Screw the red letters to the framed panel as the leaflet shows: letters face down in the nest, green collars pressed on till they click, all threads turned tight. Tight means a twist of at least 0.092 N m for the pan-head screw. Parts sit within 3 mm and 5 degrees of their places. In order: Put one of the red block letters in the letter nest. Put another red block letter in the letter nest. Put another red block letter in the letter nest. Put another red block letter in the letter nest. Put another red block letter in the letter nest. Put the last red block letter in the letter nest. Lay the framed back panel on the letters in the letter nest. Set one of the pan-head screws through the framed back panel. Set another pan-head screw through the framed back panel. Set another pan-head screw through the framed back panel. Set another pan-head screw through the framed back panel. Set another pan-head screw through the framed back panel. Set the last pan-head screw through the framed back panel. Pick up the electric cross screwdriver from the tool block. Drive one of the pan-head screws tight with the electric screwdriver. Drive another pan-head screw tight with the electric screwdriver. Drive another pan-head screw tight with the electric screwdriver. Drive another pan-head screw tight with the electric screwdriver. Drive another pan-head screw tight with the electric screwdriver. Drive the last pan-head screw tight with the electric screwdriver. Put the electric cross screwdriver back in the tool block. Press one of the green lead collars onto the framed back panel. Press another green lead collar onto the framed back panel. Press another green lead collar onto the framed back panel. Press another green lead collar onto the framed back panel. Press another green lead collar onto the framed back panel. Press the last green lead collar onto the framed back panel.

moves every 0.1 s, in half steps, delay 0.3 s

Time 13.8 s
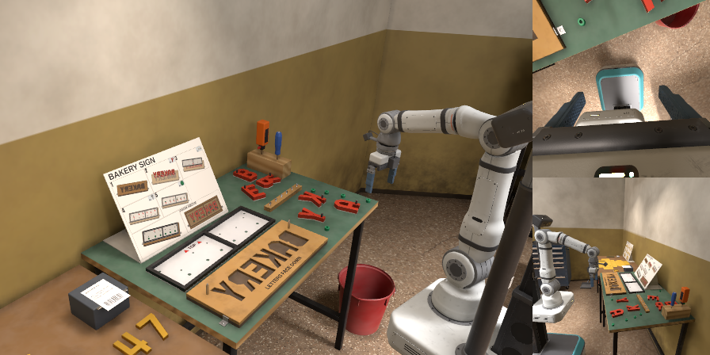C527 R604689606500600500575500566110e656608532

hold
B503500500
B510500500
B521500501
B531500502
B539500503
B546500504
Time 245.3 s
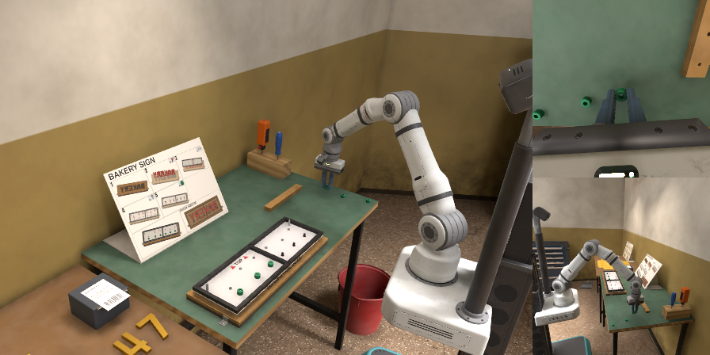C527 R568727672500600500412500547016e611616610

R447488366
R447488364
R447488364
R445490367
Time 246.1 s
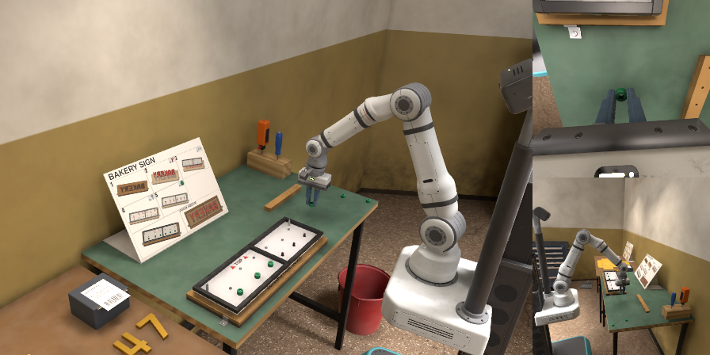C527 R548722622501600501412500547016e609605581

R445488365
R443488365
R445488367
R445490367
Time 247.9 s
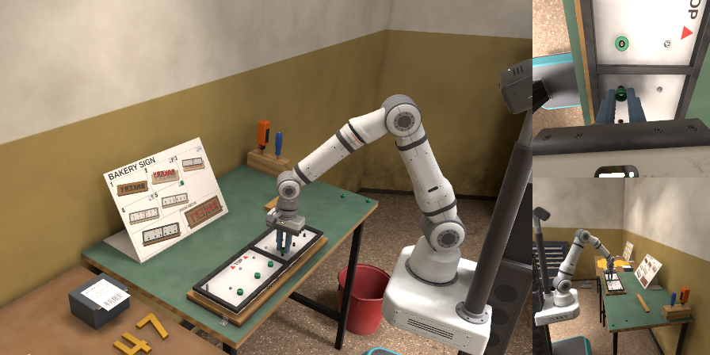C527 R524726559500600500412500547016e595608558

R500524500
R500522500
hold
R500522502
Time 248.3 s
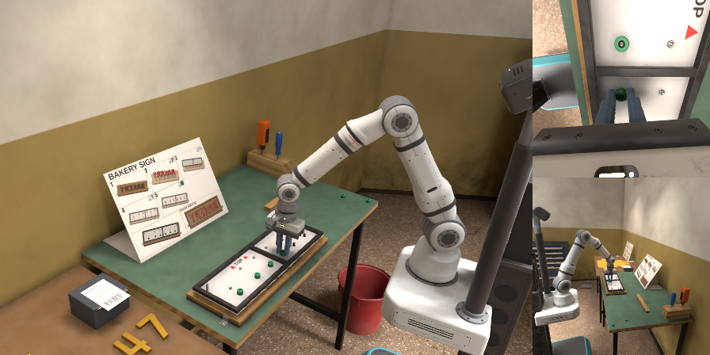C527 R524729559500600500412500547016e593609558

R500518502500500500500
hold
hold
R500508502
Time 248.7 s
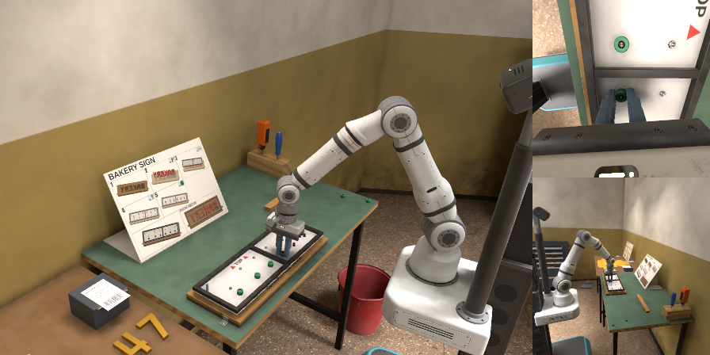C527 R524730559500600500412500547016e593609558

R500502502502500500510
R500500502
R500500500500500500500
R500498500
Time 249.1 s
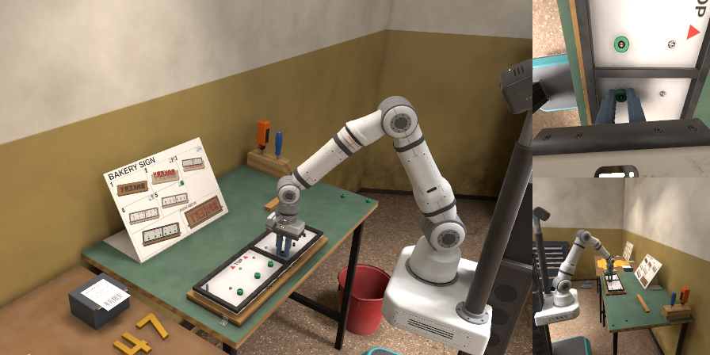C527 R524730559500600500412500547016e593609558

R500498500
hold
hold
R500478502
R504456509500500500504
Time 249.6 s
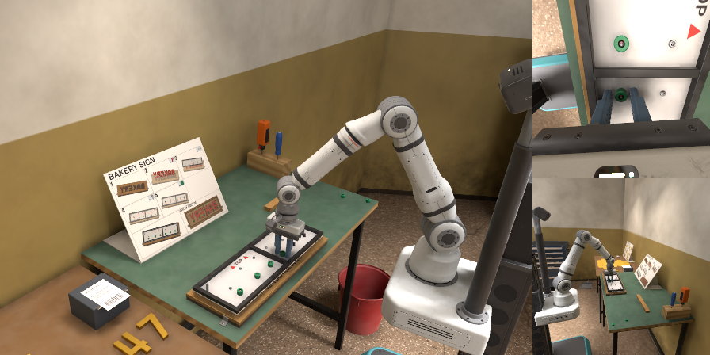C527 R524730559500600500412500547026e593609558

R521444536
R540454567
R555476596500502500500
R562498611
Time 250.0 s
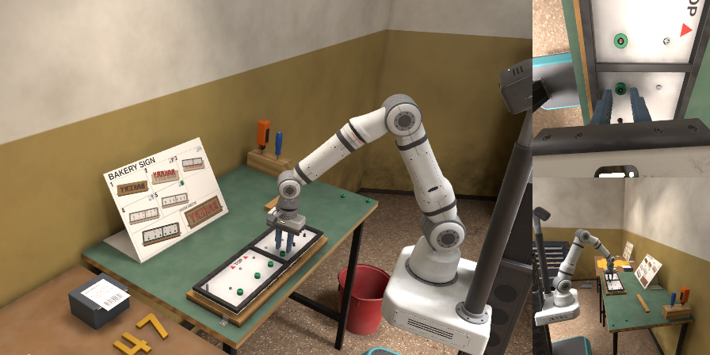C527 R525723562500600500412500547030e598606559

R566512618
R568514620502502498500
R568512620502504498500
R568512618
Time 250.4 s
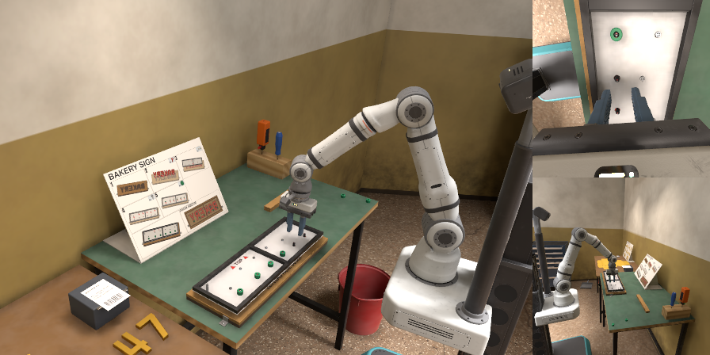C527 R536721583499600500412500548030e607603566

R568512620
R568512620502502500500
R566512620
R566512620502502500500
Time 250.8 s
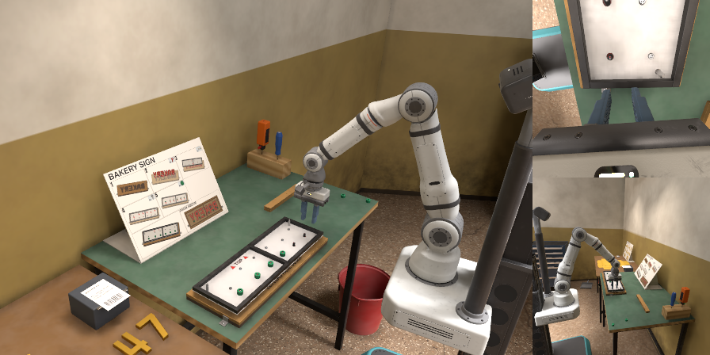C527 R550723606500600499413500549030e611602575

R566514620
R568514620502502500500
R566512620
R568512620502502498500
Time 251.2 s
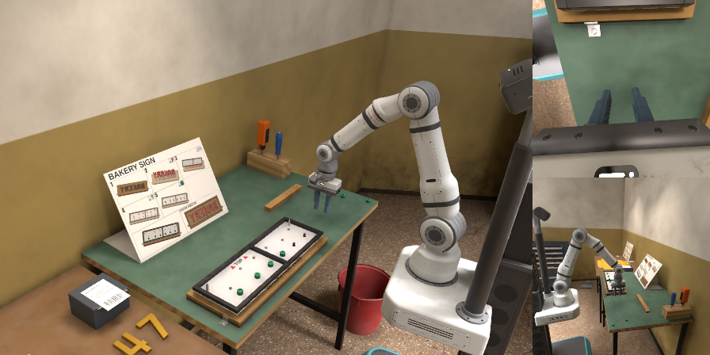C527 R565726633500600499414500551030e614603585

R566512620502502498500
R566514620
R562512611502502500500
R555510596
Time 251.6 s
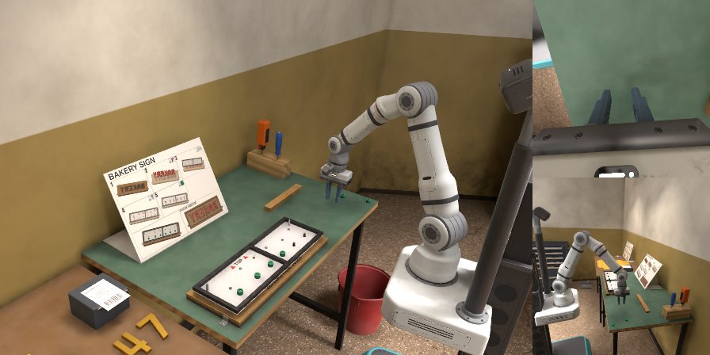C527 R576728654500600500414500552030e617607597

R539508571502502500500
R526506550
R512504526
hold
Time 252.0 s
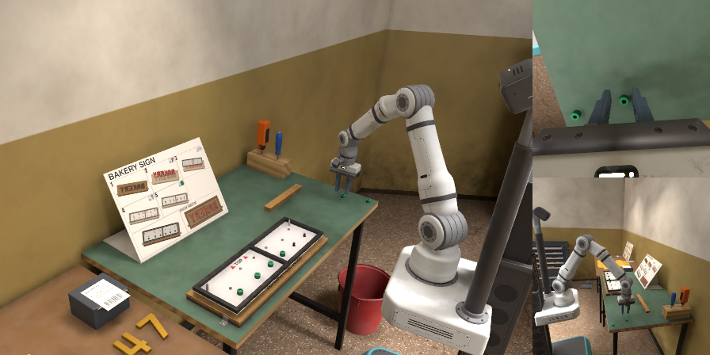C527 R588730675500600500415500553030e619613608

R500500502500500500500
hold
hold
R500516500
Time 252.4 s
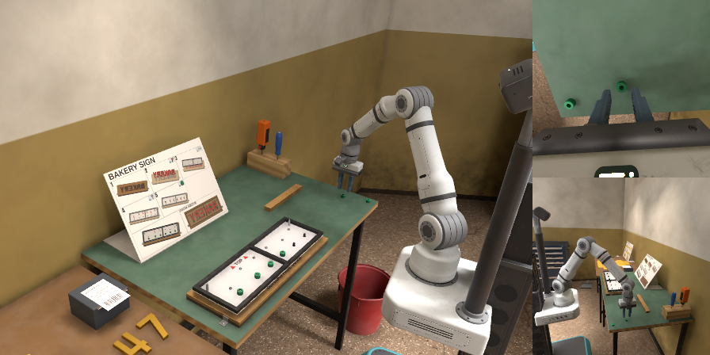C527 R589731677500600500415500553030e620614611

R500534500
R500542500
R500534500
R500520500
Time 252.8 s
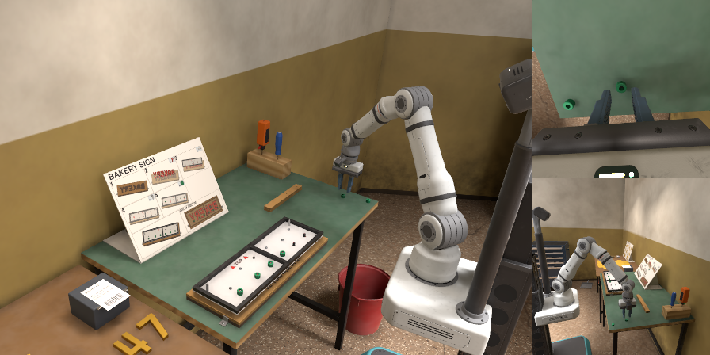C527 R589734677500600500415500553030e619615612

hold
hold
R500498498500500500478
hold
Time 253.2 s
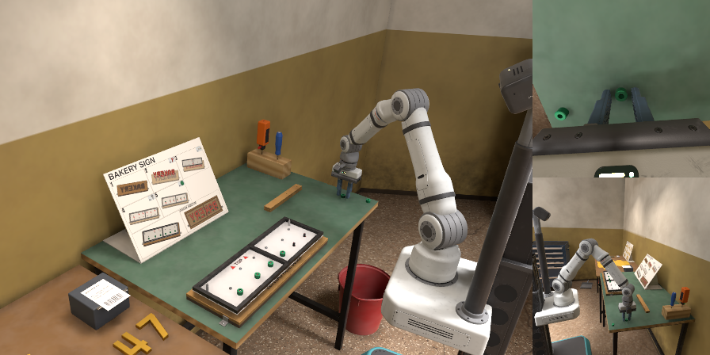C527 R589739677500600500415500553030e618617614

hold
R500500500
hold
hold
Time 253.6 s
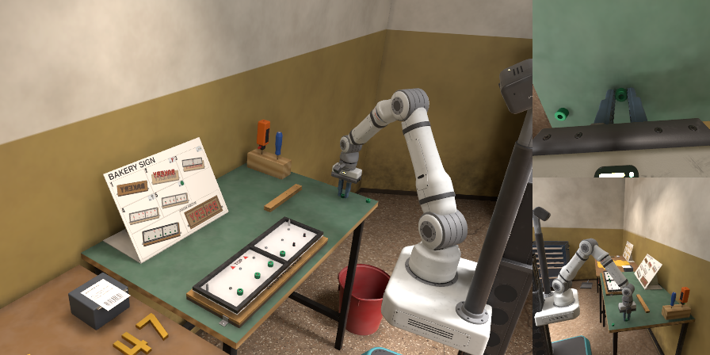C527 R589738677500600500415500553017e618617614

R500476498
R493452489
R479436460
R461440427
R444458400
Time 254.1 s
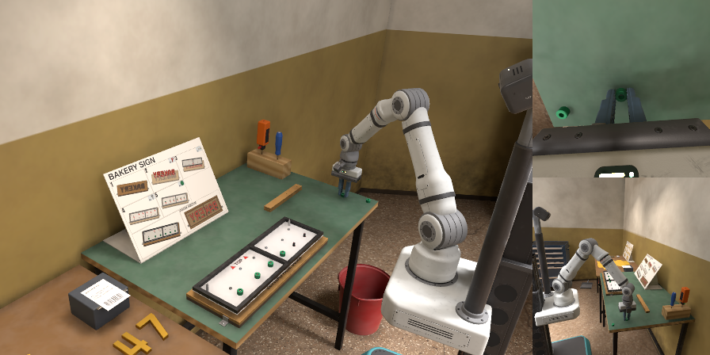C527 R588734676500600500415500553017e619615612

R435476384
R431486376
R430486372
R432486372
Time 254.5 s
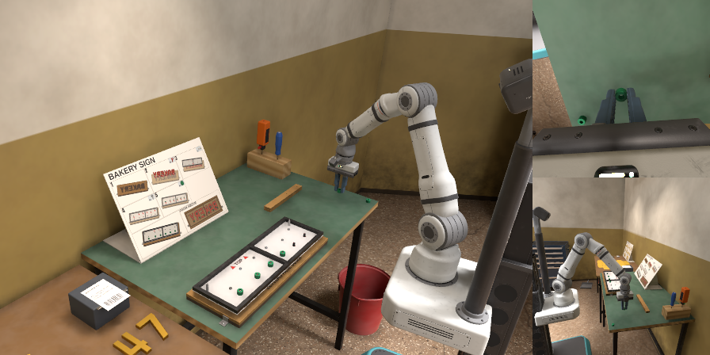C527 R577725655500600501415500553017e618607598

R432488374
R430488374
R430488374
R430486372
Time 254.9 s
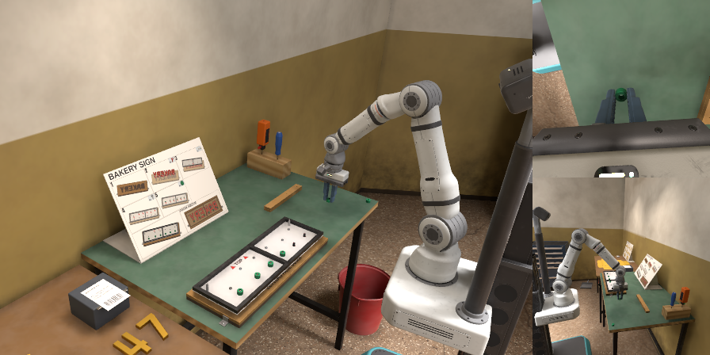C527 R565722633500600501415500553017e616603584

R430488372
R430488374
R428486375
R431486376
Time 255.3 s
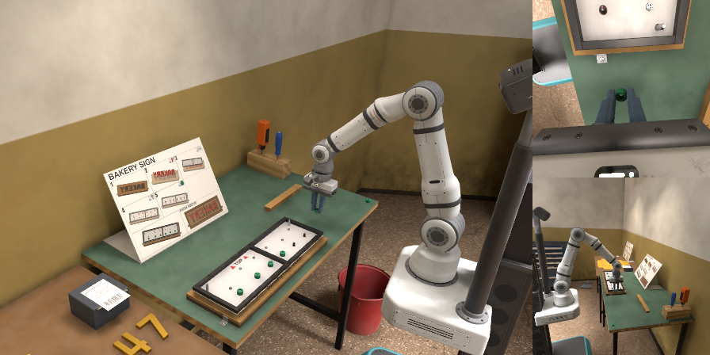C527 R551720607500600501415500553017e614601573

R434490380
R445510404
R462530433
R480544468
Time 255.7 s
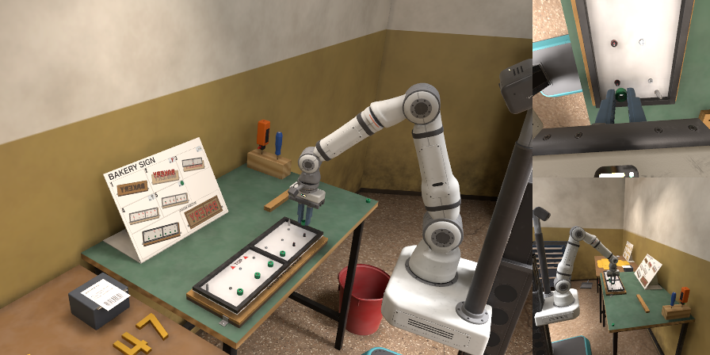C527 R536717580500600501415500553017e610601566

R491542490
R500526500
R500510500
R500500500
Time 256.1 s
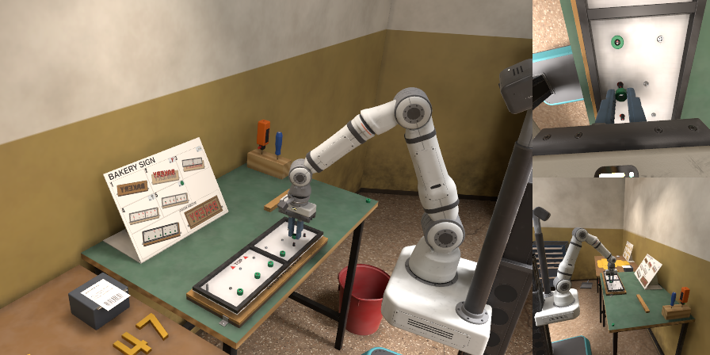C527 R533724574500600500415500553017e603604564

hold
hold
hold
R502504498
R502508498
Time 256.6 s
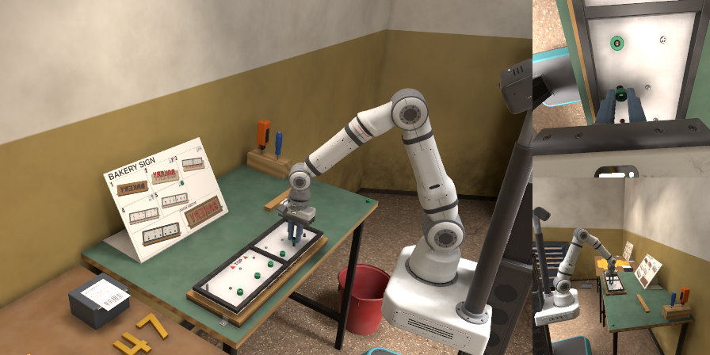C527 R533726574500600500415500553017e602605564

R502512498
R502514500
R502518500
R500518500
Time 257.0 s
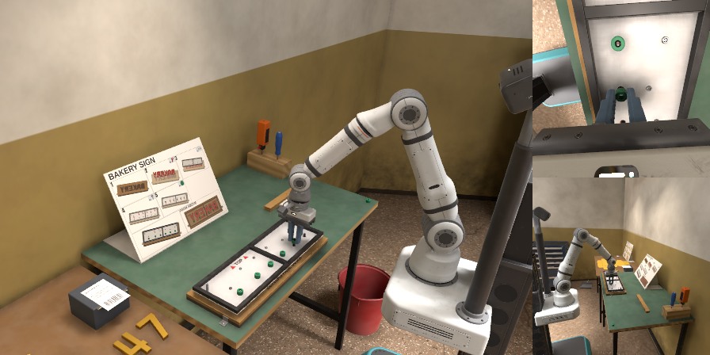C527 R533727573500600500415500553017e601605564

R500518500
R500522500
hold
hold
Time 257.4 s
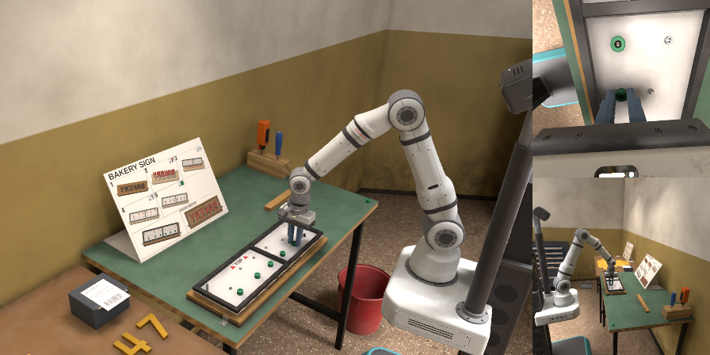C527 R533729573500600500415500553017e599606564

hold
R502508500
R502500500500502498510
hold
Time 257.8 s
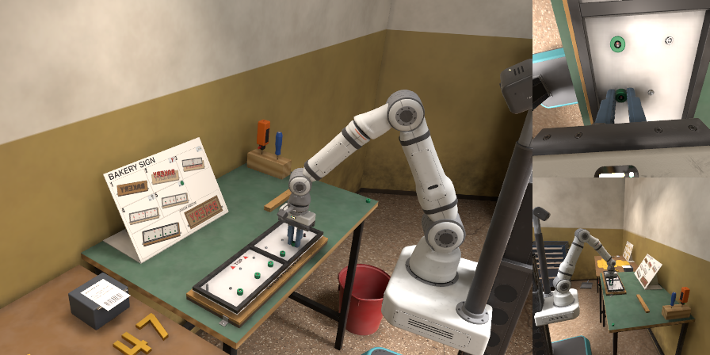C527 R533730573500600500415500553016e599606564

hold
hold
hold
R500498500
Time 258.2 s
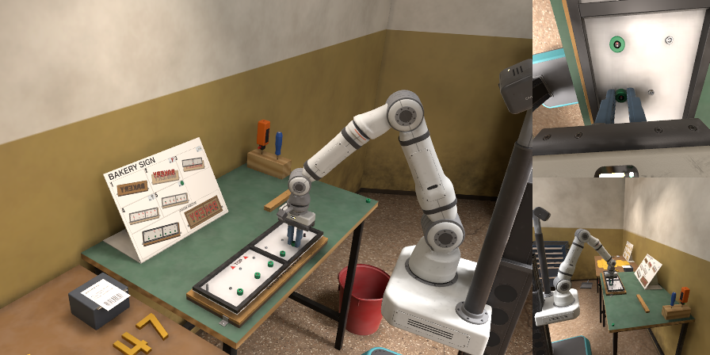C527 R533730573500600500415500553026e599606564

hold
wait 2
R500476502
R508454508500500500504
R528446535
